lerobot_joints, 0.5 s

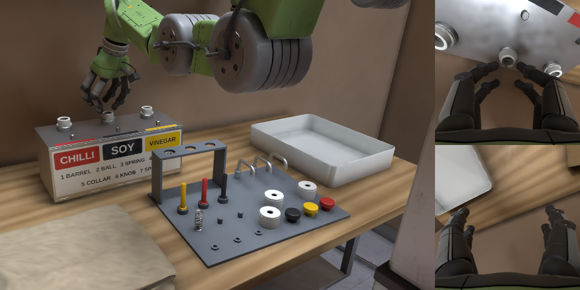R joints 3 69 13 10 144 112 73, 718 -233 257, 0 0 -100, 39 92 0, 126, tips 18 -74 147, 18 74 147, -18 74 147, -18 -74 147. L joints -1 16 56 30 24 -99 -40, 691 212 196, 33 11 -94, -32 95 0, 28, tips 18 22 146, 18 -22 147, -18 -22 147, -18 22 146. Torso joints 817. Base. Camera -247 537 501, 74 -55 -39, -57 -82 6
{"right_j1.pos": 3.2, "right_j2.pos": 69.5, "right_j3.pos": 12.7, "right_j4.pos": 9.7, "right_j5.pos": 143.6, "right_j6.pos": 112.1, "right_j7.pos": 72.9, "right_grip.pos": 100, "right_thumb_x.pos": 18.4, "right_thumb_y.pos": -73.8, "right_thumb_z.pos": 146.7, "right_index_x.pos": 18.4, "right_index_y.pos": 73.7, "right_index_z.pos": 146.7, "right_middle_x.pos": -18.4, "right_middle_y.pos": 73.7, "right_middle_z.pos": 146.7, "right_ring_x.pos": -18.4, "right_ring_y.pos": -73.7, "right_ring_z.pos": 146.7, "left_j1.pos": -1.4, "left_j2.pos": 16.3, "left_j3.pos": 56.0, "left_j4.pos": 29.8, "left_j5.pos": 23.8, "left_j6.pos": -99.5, "left_j7.pos": -39.9, "left_grip.pos": 23, "left_thumb_x.pos": 18.5, "left_thumb_y.pos": 22.1, "left_thumb_z.pos": 146.3, "left_index_x.pos": 18.4, "left_index_y.pos": -22.3, "left_index_z.pos": 146.7, "left_middle_x.pos": -18.4, "left_middle_y.pos": -21.7, "left_middle_z.pos": 146.5, "left_ring_x.pos": -18.4, "left_ring_y.pos": 21.6, "left_ring_z.pos": 146.4, "t1.pos": 817.4, "forward.pos": 0.0, "left.pos": 0.0, "turn_left.pos": 0.0}

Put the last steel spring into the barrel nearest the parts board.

{"right_j1.pos": 3.2, "right_j2.pos": 69.1, "right_j3.pos": 13.3, "right_j4.pos": 9.6, "right_j5.pos": 143.5, "right_j6.pos": 112.2, "right_j7.pos": 72.8, "right_grip.pos": 100, "right_thumb_x.pos": 18.4, "right_thumb_y.pos": -73.8, "right_thumb_z.pos": 146.7, "right_index_x.pos": 18.4, "right_index_y.pos": 73.6, "right_index_z.pos": 146.7, "right_middle_x.pos": -18.4, "right_middle_y.pos": 73.6, "right_middle_z.pos": 146.7, "right_ring_x.pos": -18.4, "right_ring_y.pos": -73.6, "right_ring_z.pos": 146.7, "left_j1.pos": -1.7, "left_j2.pos": 7.7, "left_j3.pos": 66.7, "left_j4.pos": 34.0, "left_j5.pos": 28.3, "left_j6.pos": -107.6, "left_j7.pos": -38.7, "left_grip.pos": 22, "left_thumb_x.pos": 18.5, "left_thumb_y.pos": 22.5, "left_thumb_z.pos": 146.1, "left_index_x.pos": 18.4, "left_index_y.pos": -22.0, "left_index_z.pos": 146.5, "left_middle_x.pos": -18.4, "left_middle_y.pos": -21.4, "left_middle_z.pos": 146.4, "left_ring_x.pos": -18.4, "left_ring_y.pos": 21.8, "left_ring_z.pos": 146.4, "t1.pos": 817.3, "forward.pos": 0.1, "left.pos": 0.0, "turn_left.pos": 0.0}
